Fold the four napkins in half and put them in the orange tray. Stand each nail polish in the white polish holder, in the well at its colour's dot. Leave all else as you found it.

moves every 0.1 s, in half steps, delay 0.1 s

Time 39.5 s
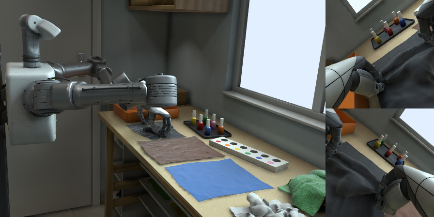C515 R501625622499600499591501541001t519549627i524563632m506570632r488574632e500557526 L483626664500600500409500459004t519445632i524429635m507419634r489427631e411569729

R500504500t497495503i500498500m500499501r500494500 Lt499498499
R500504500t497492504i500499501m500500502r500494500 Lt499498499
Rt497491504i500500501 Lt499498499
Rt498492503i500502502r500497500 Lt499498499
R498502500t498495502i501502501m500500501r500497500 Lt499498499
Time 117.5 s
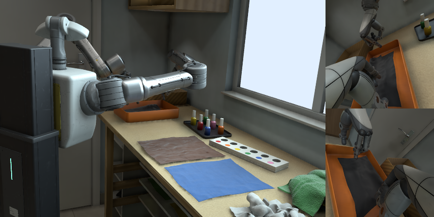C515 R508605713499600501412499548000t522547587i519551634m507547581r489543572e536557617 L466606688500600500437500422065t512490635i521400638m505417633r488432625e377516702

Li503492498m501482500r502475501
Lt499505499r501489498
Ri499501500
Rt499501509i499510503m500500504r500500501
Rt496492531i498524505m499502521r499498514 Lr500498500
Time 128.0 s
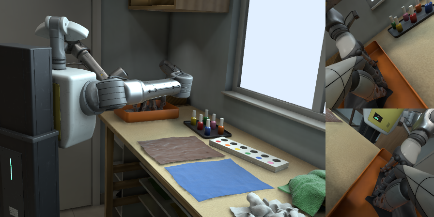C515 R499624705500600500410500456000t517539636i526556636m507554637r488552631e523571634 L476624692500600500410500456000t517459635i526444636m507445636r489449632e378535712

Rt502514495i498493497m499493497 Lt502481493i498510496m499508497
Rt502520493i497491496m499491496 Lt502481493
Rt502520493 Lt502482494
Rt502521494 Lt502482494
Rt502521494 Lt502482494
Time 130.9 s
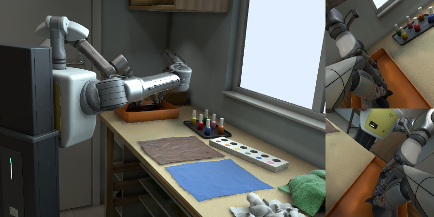C515 R499608707500600500410500456000t517540635i525554636m507554637r488552631e521563636 L475609694499600500410499456000t517458635i526445636m506446637r489449632e374522707

Rt502520493 Lt502483494
Rt502520493 Lt502483494
Rt502520493 Lt502483494
R498492498t502520493 L496492500500502500500t502483494
R498484500500504500500t502520493 L494484504500504500500t502483494
R496472502500506500500t502520493 L492472508500508500500t502483494
R494462502500510500500t502520493 L490462512500510500500t502483494
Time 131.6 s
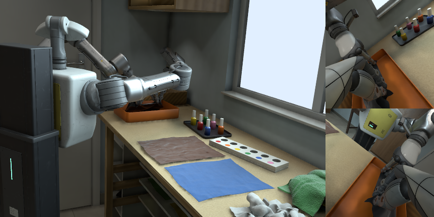C515 R499607707500600500409500458000t517540635i525554636m507554637r488552631e521562636 L475607694499600500409499458000t517458635i526445636m506446637r489449632e373521706

R492454500500512500500t502520493e494472502 L486454514500510500500t502483494
R490450498500512500500t502520493 L484448514500512500500t502483494e472466482
R490446496500512500500t502520493 L484446514500514500500t502483494e472464480
R488446496500514500500t502520493 L484446512500514500500t502483494e474468482
R488448496500514500500t502520493 L484448510500514500500t502483494e474474484
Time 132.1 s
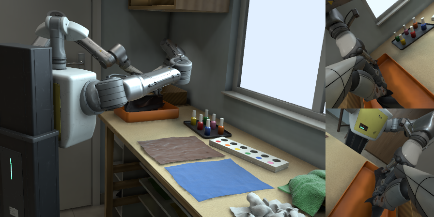C515 R497593707500600499405500469000t517540635i525554636m507554637r488552631e521554634 L471594699499600499405499469000t517458635i526445636m506446637r489449632e364512702

R488450494500516500500t502520493 L484450506500516500500t502483494e476478486
R486450490500520500500t502520493 L484450506502518500500t502483494
R484450484502524500500t502520493 L482450502502522500500t502483494
R484450480502526500500t502520493 L480450500500526502500t502483494
R482450474500526500500t502520493 L478452500500528502500t502483494
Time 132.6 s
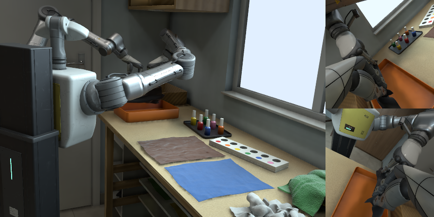C515 R493581705500600500401500487000t517540635i525554636m507554637r488552631e525547628 L467581700500600500401500486000t517458635i526445636m506446637r489449632e356508699

R482452472500526502500t502520493 L478452500500526502500t502483494
R482454468500526502500t502520493 L478452498500526500500t502483494
R482454466500526500500t502520493e520468458 L482454496500528500500t502483494
R482452466500526500500t502520493 L484454496500528500500t502483494
R484454468500528500500t502520493 L486454494500528502500t502483494
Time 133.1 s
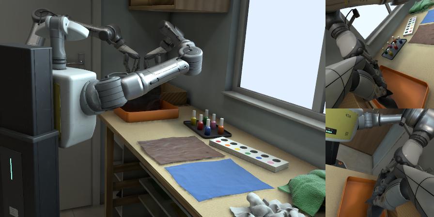C515 R489569697501600500401501510000t517540635i525554636m507554637r488552631e531540617 L462569700500600500401500511000t517458635i526445636m506446637r489449632e350511702

R484454468500528502500t502520493 L488456492500526502500t502483494e504512508
R486456466500526502500t502520493 L492456492500526500500t502483494e508508506
R486456466500526502500t502520493 L492456490500526500500t502483494e512508508
R488456464500526500500t502520493 L494456488498526500500t502483494e516510508
R488456464500526500500t502520493 L496458488500526502500t502483494e522508506
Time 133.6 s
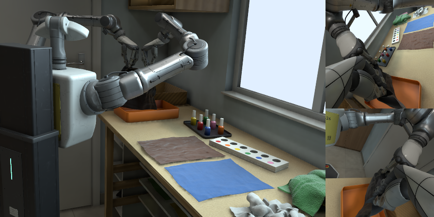C515 R486558689500600500406500534000t517540635i525554636m507554637r488552631e535532605 L460558698500600500406500534000t517458635i526445636m506446637r489449632e350513703

R488460466500524500500t502520493 L498462488500524502500t502483494e524508506
R490466470500520500500t502520493 L498466488500520500500t502483494e522506506
R494476476500516500500t502520493 L498474490500516500500t502483494e518504504
R494482482500512500500t502520493 L500482492500512500500t502483494e516502502
R496488490t502520493 L500490496t502483494
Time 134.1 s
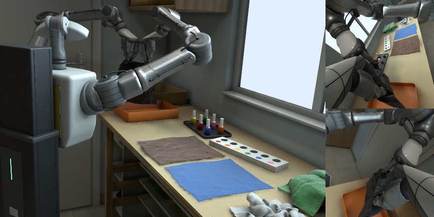C515 R484550682500600500413500549000t517540635i525554636m507554637r488552631e536527596 L460551696499600501413499549000t517458635i526445636m506446637r489449632e354514704

Rt502520493 Lt502483494
R498498498t502520493 L498496498500502500500t502483494
Rt502520493 L498498498t502483494
Rt502520493 L498498498500500500500t502483494
Rt502520493 Lt502483494
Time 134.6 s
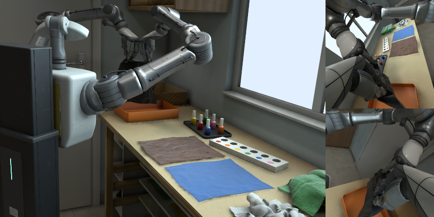C515 R483550682500600500413500550000t517540635i525554636m507554637r488552631e536527595 L460550696499600500414499550000t517458635i526445636m506446637r489449632e355514704

Rt502520493 Lt502483494
Rt502520493 Lt502483494
Rt502520493 Lt502483494
Rt502520493 Lt502483494
Rt502520493 Lt502483494
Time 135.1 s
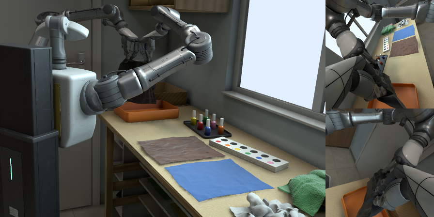C515 R483550682500600500413500550000t517540635i525554636m507554637r488552631e536527595 L460550696499600500413499550000t517458635i526445636m506446637r489449632e355514704

Rt502520493 Lt502483494
Rt502520493 Lt502483494
Rt502520493 Lt502483494
Rt502520493 Lt502483494
Rt502520493 Lt502483494
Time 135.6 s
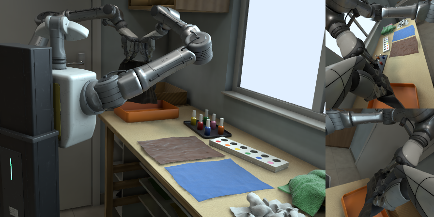C515 R483550682500600500413500550000t517540635i525554636m507554637r488552631e536527595 L460550696499600500413499550000t517458635i526445636m506446637r489449632e355514704

Rt502520493 Lt502483494
Rt502520493 Lt502483494
Rt502520493 Lt502483494
Rt502520493 Lt502483494
Rt502520493 Lt502483494
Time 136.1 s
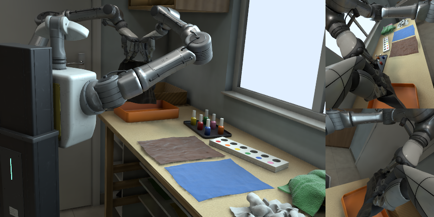C515 R483550682500600500413500550000t517540635i525554636m507554637r488552631e536527595 L460550696499600500413499550000t517458635i526445636m506446637r489449632e355514704

Rt502520493 Lt502483494
Rt502520493 Lt502483494
Rt502520493 Lt502483494
Rt502520493 Lt502483494
Rt502520493 Lt502483494
Rt502520493 Lt502483494
Rt502520493 Lt502483494
Rt502520493 Lt502483494 B500501498
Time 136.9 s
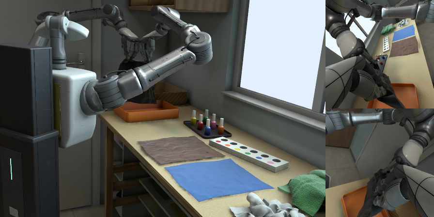C515 R483550682500600500413500550000t517540635i525554636m507554637r488552631e536527595 L460550696499600500413499550000t517458635i526445636m506446637r489449632e355514704

Rt502520493 Lt502483494 B498504490
Rt502520493 Lt502483494 B495509478
Rt502520493 Lt502483494 B492515464
Rt502520493 Lt502483494 B490521451
Rt502520493 Lt502483494 B488526440
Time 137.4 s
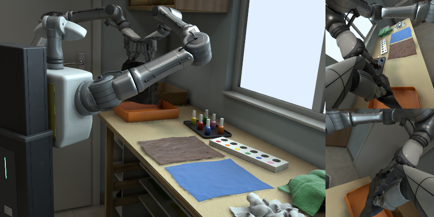C515 R487550673500600500418500558000t517540635i525554636m507554637r488552631e531526582 L465550689499600500419499558000t517458635i526445636m506446637r489449632e360514708

Rt502520493 Lt502483494 B487530431
Rt502520493 Lt502483494 B486532425
Rt502520493 Lt502483494 B485533421
Rt502520493 Lt502483494 B484534420
Rt502520493 Lt502483494 B485533421
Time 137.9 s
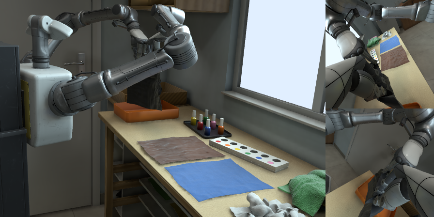C515 R492550651500600500434500575000t517540635i525554636m507554637r488552631e516527556 L474550672499600500435499576000t517458635i526445636m506446637r489449632e375514714

Rt502520493 Lt502483494 B486532425
Rt502520493 Lt502483494 B487529432
Rt502520493 Lt502483494 B488525441
Rt502520493 Lt502483494 B491520451
Rt502520493 Lt502483494 B493515463
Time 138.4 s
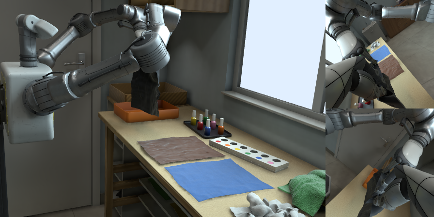C515 R490550627500600500456500590000t517540635i525554636m507554637r488552631e486527525 L479550651500600501456499590000t517458635i526445636m506446637r489449632e396514717

Rt502520493 Lt502483494 B495510477
Rt502520493 Lt502483494
Rt502520493 Lt502483494
Rt502520493 Lt502483494
Rt502520493 Lt502483494
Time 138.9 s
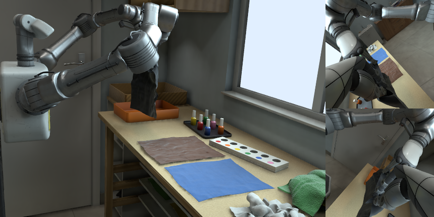C515 R490550623500600500460500591000t517540635i525554636m507554637r488552631e481527522 L479550648500600501460499592000t517458635i526445636m506446637r489449632e399514717

Rt502520493 Lt502483494
Rt502520493 Lt502483494
Rt502520493 Lt502483494
Rt502520493 Lt502483494
Rt502520493 Lt502483494
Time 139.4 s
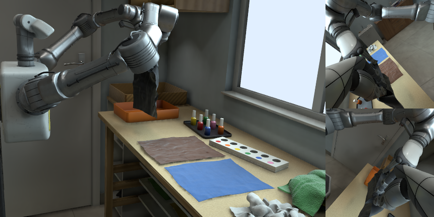C515 R490550623500600500460500591000t517540635i525554636m507554637r488552631e481527522 L479550648500600501460499592000t517458635i526445636m506446637r489449632e399514717

Rt502520493 Lt502483494
Rt502520493 Lt502483494
Rt502520493 Lt502483494
R500500502t502520493 L500500502t502483494
R506504506502500500500t502520493 L506504508t502483494
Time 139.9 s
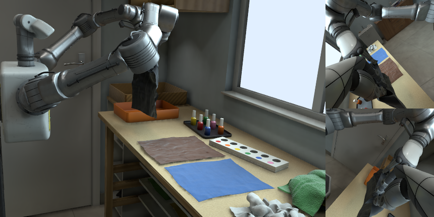C515 R490550623500600500460500591000t517540635i525554636m507554637r488552631e481527522 L479550648500600501460499592000t517458635i526445636m506446637r489449632e399514717

R514508514t502520493 L514508514498500498500t502483494
R522512518504500502500t502520493 L520512520496500498500t502483494
R526516524504500502500t502520493 L526516524494500498500t502483494
R530518526504500502500t502520493 L530518526494500498500t502483494
R532518526504500502500t502520493 L532518528496500498500t502483494
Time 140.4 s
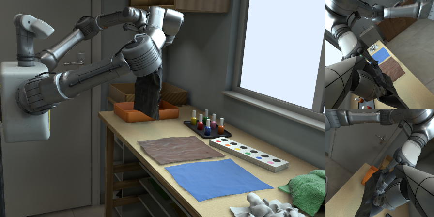C515 R496554628498600503460497591000t517540635i525554636m507554637r488552631e484530526 L485554653501600497460503592000t517458635i526445636m506446637r489449632e402519719

R534516526506500502500t502520493 L532518528496500496500t502483494e518520500
R534516524506500500500t502520493 L532516526496500496500t502483494
R534516522506500500500t502520493e510514526 L532514524496498496500t502483494
R536514522506500500500t502520493 L534514524496498498500t502483494
R536514522506500502500t502520493 L536514524494500498500t502483494
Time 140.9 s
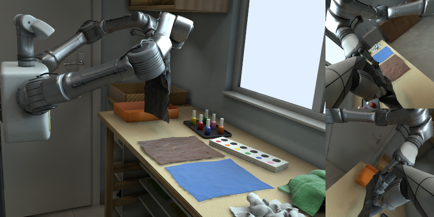C515 R506558634497600507459492591000t517540635i525554636m507554637r488552631e487534533 L495558659503600493459508591000t517458635i526445636m506446637r489449632e406524719

R538514522t502520493 L538514522t502483494
R540512520504502500500t502520493 L540512522496500498500t502483494
R544508520504500500500t502520493 L542510522t502483494
R548508522t502520493 L548508522498500498500t502483494e538522474
R552508524502500500500t502520493 L552506522t502483494e546518464
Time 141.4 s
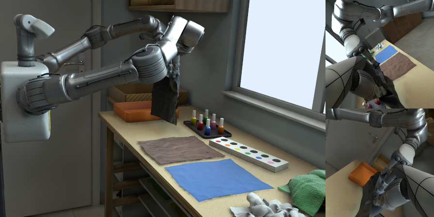C515 R517561640495599511459488591000t517540635i525554636m507554637r488552631e489538543 L506561665504599490460511591000t517458635i526446636m506446637r489449632e414530715

R554508524t502520493 L554506524498500498500t502483494e548520460
R550506522t502520493 L550508524t502483494e548522458
R546506520502502500500t502520493 L546508522t502483494e548524454
R536508518t502520493 L538508516500498498500t502483494e542520458
R528510512502500500500t502520493 L528510512t502483494e534518466
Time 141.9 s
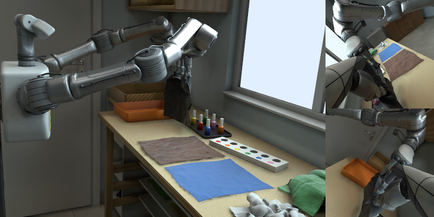C515 R530564646494599512460487591000t517540635i525554636m507554637r488552631e489540557 L519564671505599488460513591000t517458635i526446636m506446637r489449632e425534706

R514518506t502520493 L514518506498500498500t502483494e520518482
R502530502t502520493 L502530502t502483494
R492536496t502520493 L492536496t502483494
R484532492500500498500t502520493 L484532494502500500500t502483494
R472522488498500498500t502520493 L472522488504500500500t502483494
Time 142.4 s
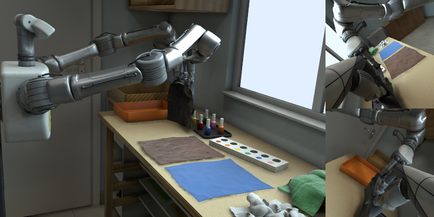C515 R532571647494599512460486591000t517540635i525554636m507554637r488552631e490543558 L521570672505599487460514591000t517458635i526446636m506446637r489449632e426537706

R460516484498500498500t502520493e504504458 L460516480504500500500t502483494
R452512478498500498500t502520493 L450512478t502483494
R448512476498500498500t502520493 L448512478502500502500t502483494e468492530
R450514478496500500500t502520493 L450514478502500502500t502483494e472490524
R454518480t502520493 L454516480502500502500t502483494
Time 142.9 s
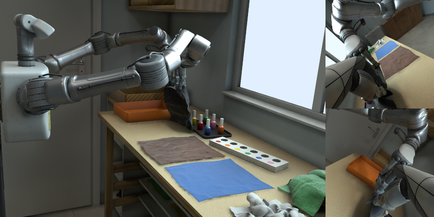C515 R520575642496599510460490591000t517540635i525554636m507554637r488552631e491544542 L509575666505599491460511591000t517458635i526446636m506446637r489449632e416535717

R458520480498500500500t502520493 L456520482502500502500t502483494
R458520482498500498500t502520493 L458520482502500502500t502483494
R458520482t502520493 L460522480t502483494
R458522482498500500500t502520493e498502474 L460522482502500500500t502483494
R460524482496500500500t502520493e496500476 L460524482502500502500t502483494
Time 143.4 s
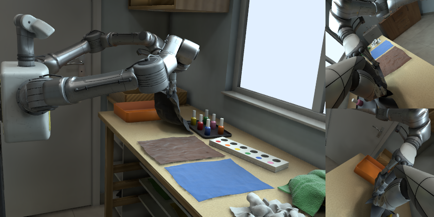C515 R510581637497600508460492591000t517540635i525554636m507554637r488552631e490545532 L499581662504600492459508591000t517458635i526446636m506446637r489449632e409535723

R460524484t502520493e496502478 L460522482504500502500t502483494e484494510
R460524484498500500500t502520493 L460524482t502483494e486494508
R462524482498500500500t502520493 L462524482t502483494e486494508
R462524482t502520493 L462526484502502502500t502483494e488500508
R462526484498500498500t502520493 L462526484t502483494
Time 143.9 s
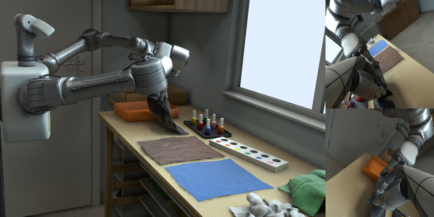C515 R501587633498600506460494591000t517540635i525554636m507554637r488552631e489545526 L490587658503600495459506591000t517458635i526446636m506446637r489449632e405533725

R462526484496500498500t502520493 L462526484502500502500t502483494
R464528484t502520493 L462528482502500502500t502483494
R464528486t502520493 L464528482t502483494
R464530484498500500500t502520493 L464530484502500500500t502483494
R464530484496500500500t502520493 L464530486502500500500t502483494
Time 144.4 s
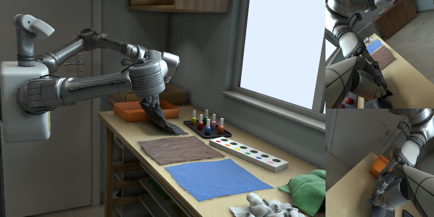C515 R492595629499600504460496592000t517540635i525554636m507554637r488552631e488546521 L481595654501600497460504591000t517458635i526446636m506446637r489449632e401532727

R464530486t502520493 L464530484502500502500t502483494e496494500
R464530486498498500500t502520493 L466530484502500502500t502483494
R466532484498498500500t502520493e498504490 L468530484504500502500t502483494
R466534484498500498500t502520493 L466532484t502483494
R468532486498500498500t502520493 L466532486t502483494
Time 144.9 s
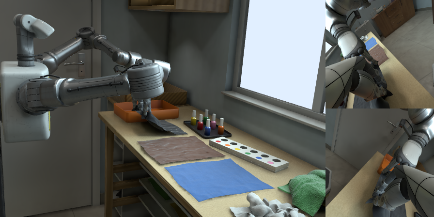C515 R483604625500600501459499591000t517540635i525554636m507554637r488552631e487547516 L472604650500600499459501591000t517458635i526445636m506446637r489449632e399530728

R466532486498500500500t502520493 L466534486t502483494
R466534486t502520493 L466534486t502483494
R468534486t502520493 L466536486t502483494
R468534486t502520493 L468534486t502483494
R470536488t502520493 L470536486t502483494e506500496
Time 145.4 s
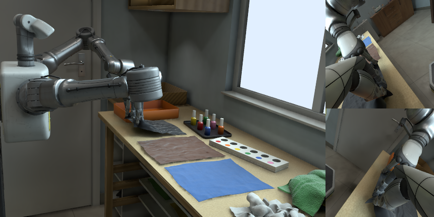C515 R475613622500600500459500591000t517540635i525554636m507554637r488552631e486550513 L464613646500600499459500591000t517458635i526445636m506446637r489449632e398531729

R472538488t502520493 L472538488t502483494
R478536490t502520493e502514498 L476536490t502483494
R482532492t502520493e502512498 L482532492t502483494
R488524496t502520493 L488526494t502483494
R492518496t502520493 L492520496t502483494
